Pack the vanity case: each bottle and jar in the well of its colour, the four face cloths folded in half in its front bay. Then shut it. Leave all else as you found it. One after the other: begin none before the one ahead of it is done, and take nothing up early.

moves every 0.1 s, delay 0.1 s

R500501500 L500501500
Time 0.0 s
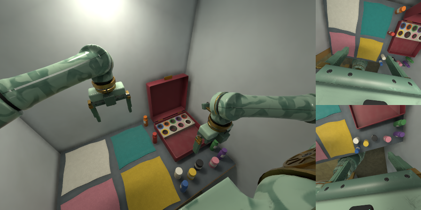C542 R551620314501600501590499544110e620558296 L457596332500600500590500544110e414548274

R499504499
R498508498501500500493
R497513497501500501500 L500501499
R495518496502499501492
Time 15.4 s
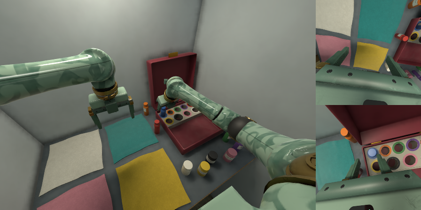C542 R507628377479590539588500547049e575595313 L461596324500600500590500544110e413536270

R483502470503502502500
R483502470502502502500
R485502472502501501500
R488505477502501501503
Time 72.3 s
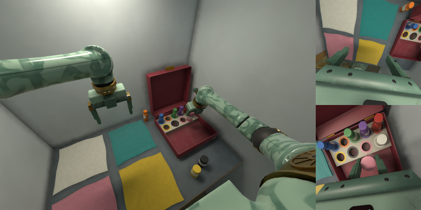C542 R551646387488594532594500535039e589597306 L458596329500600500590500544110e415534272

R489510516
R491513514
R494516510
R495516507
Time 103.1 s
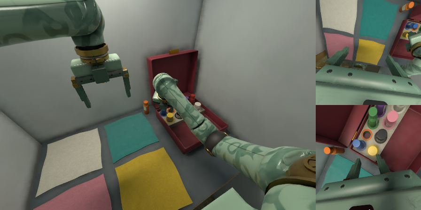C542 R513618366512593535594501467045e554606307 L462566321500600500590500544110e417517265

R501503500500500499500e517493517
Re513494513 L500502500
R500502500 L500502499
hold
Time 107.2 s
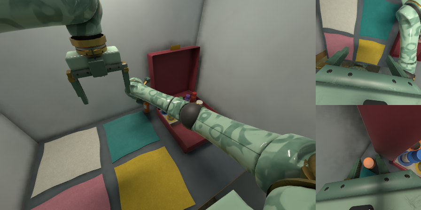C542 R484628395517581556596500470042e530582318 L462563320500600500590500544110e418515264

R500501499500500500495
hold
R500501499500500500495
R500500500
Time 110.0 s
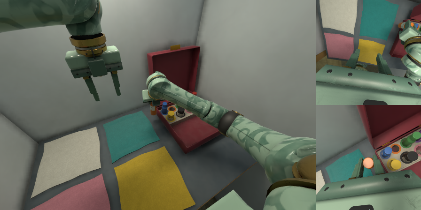C542 R496608371485581557597500525027e568590317 L462563320500600500590500544050e418515264

R531487498500493500500
R537488504500496500500
R540490509500497500500
R537492514
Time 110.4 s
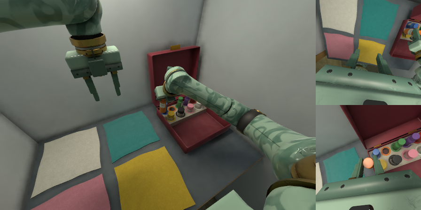C542 R511603372480581556594500533027e584586315 L462563320500600500590500544050e418515264

R531496518500499500500
R524500522
R519504525500500499500
R513508524
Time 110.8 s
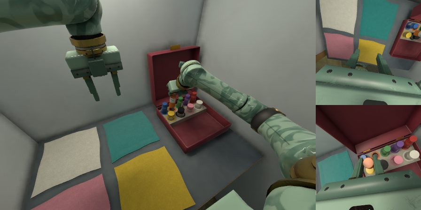C542 R522603382480581555594500534027e590583314 L462563320500600500590500544050e418515264

R507511521
R502515515
R499518510
R497519505
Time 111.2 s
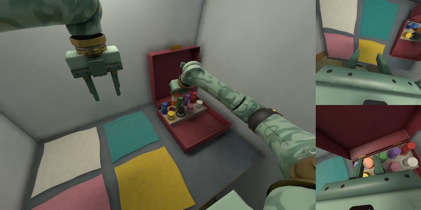C542 R524609389480581555594500534027e588585314 L462563320500600500590500544050e418514264

R498518502
R499514501
R500510500
R500506499
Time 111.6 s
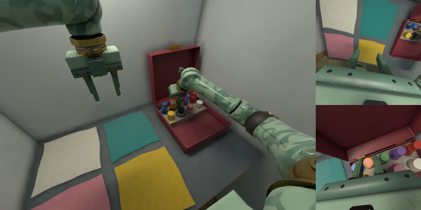C542 R523615390480581555594500534027e587587313 L462563320500600500590500544050e418514264

R500503499
R500502499
hold
hold
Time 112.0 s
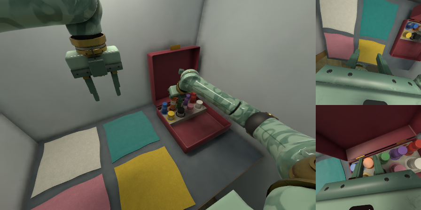C542 R523616390480581555594500534027e587588312 L462563320500600500590500544050e418514264

R500500500
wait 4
L500501499
L500502498
hold
hold
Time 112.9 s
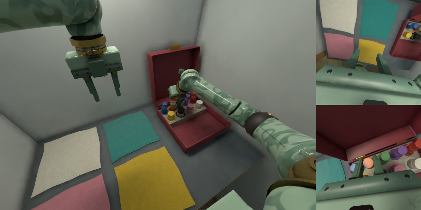C542 R523616390480581555594500534027e587588312 L462563320500600500590500544050e417515264

hold
R499502500
R498504501
R498505501
R499506501
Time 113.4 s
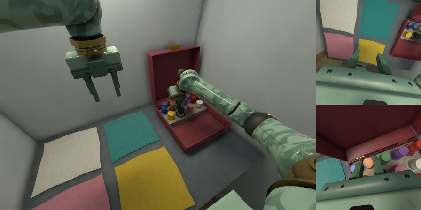C542 R523617391480581555594500534027e586588312 L462563320500600500590500544050e417515264

R500506500
R500506499
R500506499
R500506499
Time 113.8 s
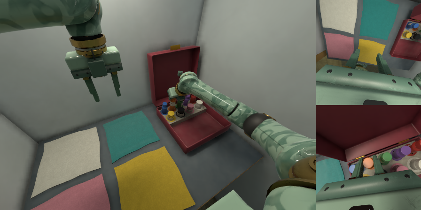C542 R523619391480581555594500534027e586589312 L462563320500600500590500544050e417515264

R500507500
R500509500
R500511499
R500511499
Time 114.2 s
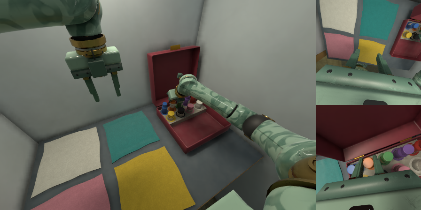C542 R523623391480581555594500534027e585590311 L462563320500600500590500544050e417515264

R500510499
R500509499
hold
R500502500
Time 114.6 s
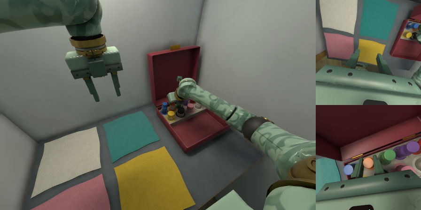C542 R523626391480581555594500534027e585591311 L462563320500600500590500544050e417515264

hold
hold
R500501500500500501515
hold
hold
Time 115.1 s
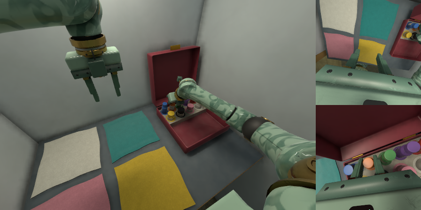C542 R523626391480581555594501534042e585591310 L462563320500600500590500544050e417515264

hold
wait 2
R501496497
R502491495
R503486494
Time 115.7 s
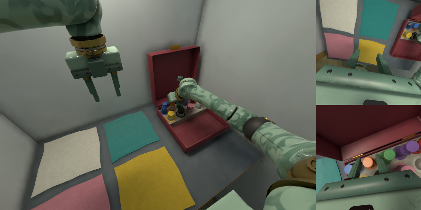C542 R523624390480581555594501534042e586591310 L462563320500600500590500544050e417515264

R504483492500500500503
R502482490
R499483488 L500501500
R497488489499497498500 L499504502501503500500
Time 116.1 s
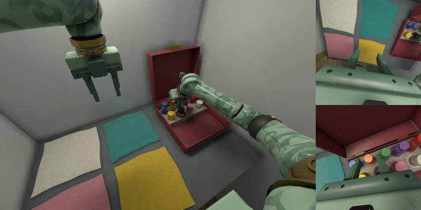C542 R524616386480581555594501534045e590588311 L462563320500600500590500544050e417515264

R495494490498493497500 L497508503501506500500
R493498490496490497500 L494511505501508500500
R492498489495488496500 L492514507501511501500
R490498487495486496500 L491516509502512501500
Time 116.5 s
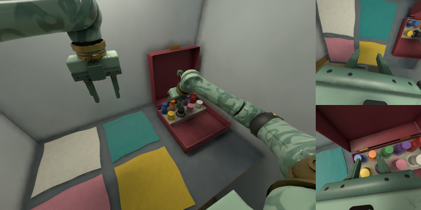C542 R521614381477584548589498546045e589586312 L460567322500600501595500533050e416519265

R487498484495485496503 L492517509502513500500
R486498483495485495500 L492517508502513500500
R486498482495485495500 L491517508502513500500
R487499482495485495500 L491516509502513500500
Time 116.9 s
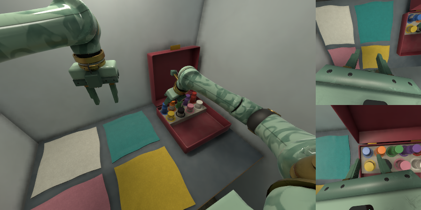C542 R515613374473589536576496565048e587584314 L456574326500600504599499513050e413526267

R487498483495485495500 L492516509502513500500
R487498483494486495500 L492518509502513500500
R487498483494486495500 L491519509502513500500
R487500484495485496500 L491520509502513500500
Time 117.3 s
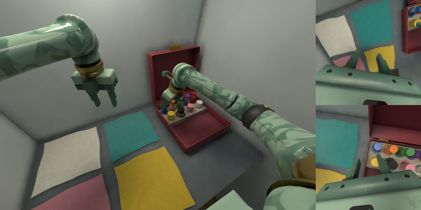C542 R509612367474594523559497581048e582582318 L452582330501600506600499493050e411534268

R487501486495485496503 L492520509502513500500
R487503487495485495500 L493521508502513500500
R486505489496485495500 L493522507502513500500
R486507492498485495500 L494521505502513500500
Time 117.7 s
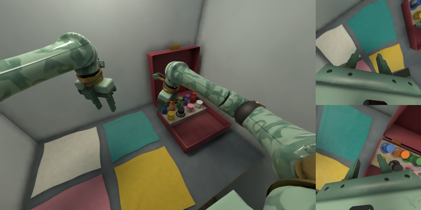C542 R503613361476597511539499592051e576581320 L449591334503600508596499473050e410543268

R487507494500485494500 L495521504502513499500
R488509496501485494500 L496523504502514499500
R487510497500485495500 L495525504503514499500
R486512498500485495500 L495526504503514498500
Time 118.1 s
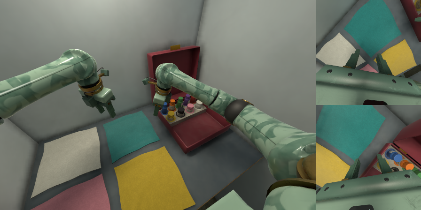C542 R497617360484599505514497599051e568582322 L446602336507599510587499452050e409551268

R486513499501485494500 L496526504502514498500
R486513500501485494500 L496527503502514499500
R487512500501485495500 L496527504502514499500
R487512500500485495500 L496527504502513499500
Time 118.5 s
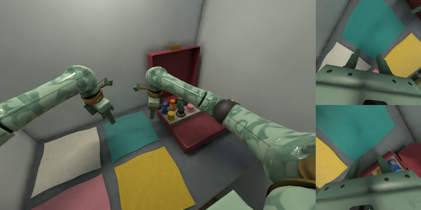C542 R492622360490599503493497600051e558583323 L445612338511599511577499436050e409560267

R486513500500485495500 L496527503502513499500
R486513500501485495500 L495527503502514499500
R487512500501485495500 L496527503502514499500
R489510500501485495500 L497524503502513499500
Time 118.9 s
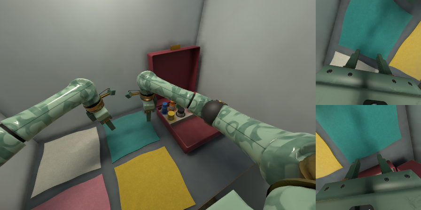C542 R486627360498600501470498595051e548583322 L443624340515598510562499421050e411568266

R492508500501486495500 L497519503502512499500
R494507500501489496500 L498515502502510499500
R495507500501492497500 L499512501502508499500
R494512501501495498500 L499515501
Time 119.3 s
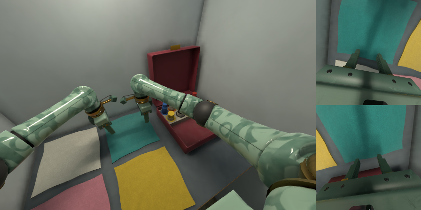C542 R483630360504600502454500589051e542583321 L442630341518598510548500413050e413572266

R493516501 L498520501500501500500
R495520501 L498523501
R497520502 L500522500
R499517501 L500518500
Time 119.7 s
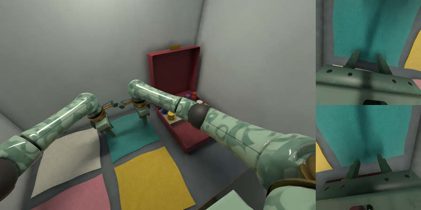C542 R481638361505600502452500588051e538585319 L441639341518598509548500412050e416576266

R499513500 L500513499
R499508500500500501500 L501507500
hold
hold
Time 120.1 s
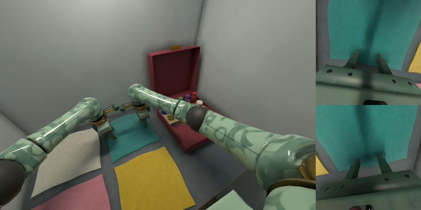C542 R480641361504600502452500588051e537586318 L441643341518598509548500412050e417578266

hold
hold
Le496490502
Le494482504
Le495480505
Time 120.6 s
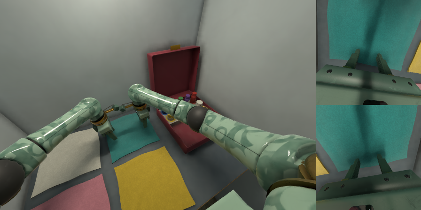C542 R480641361504600502452500588051e537586318 L441643341518598510548500412050e416574267

Le497480505
Le498479505
Le500480505
Le502481505
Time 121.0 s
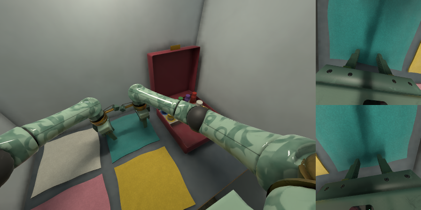C542 R480641361504600502452500588051e537586318 L441643341518598510548500412050e416566269

Le504481505
L500501499e506481505
Le507482505
Le507485505
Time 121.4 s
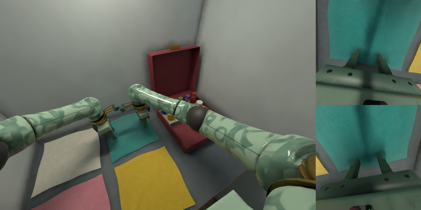C542 R480641361504600502453500588051e537586318 L441643341518598510548500412050e418559272

hold
hold
hold
R500504500 L500502498
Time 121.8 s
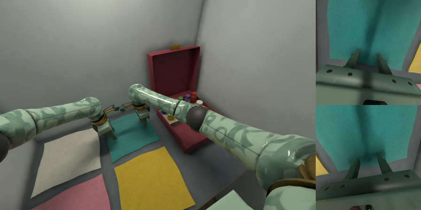C542 R480641361504600502452500588051e537586318 L441643341518598510548500412050e419557272

R499507500 L500505497
R499509499 L501507496
R498509499 L501507496e496505497
R499509499 L501506497e496506497
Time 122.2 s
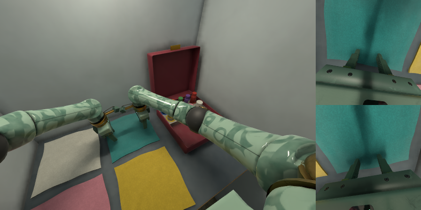C542 R479645361504600502452500588051e536587318 L441645340518598510548500412050e418558272

R499507499 L501505498e497505498
R500506500 L501505499e498505499
R500505500 L501505499e499505499
R500506500 L500506499e499506499
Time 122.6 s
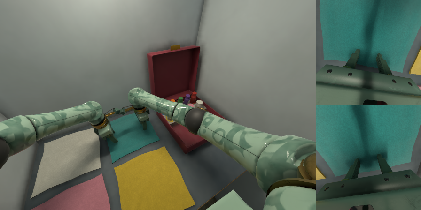C542 R479647361504600502452500588051e535587317 L442647339518598510548500412050e418561271

R500506499500500500497 L500505500e500506499
L500505500
hold
hold
